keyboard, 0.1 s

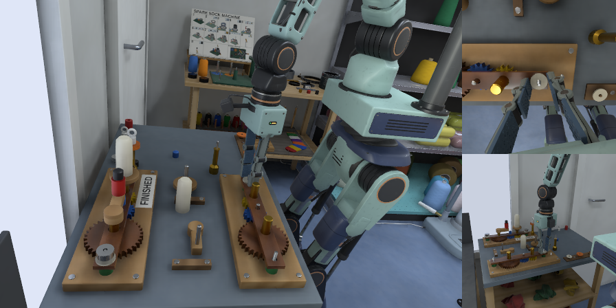R 103 379 648, 0 100 0, -39 0 92, 31. Base. Camera 447, 7 46 89, 99 -15 0

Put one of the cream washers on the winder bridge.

> z9
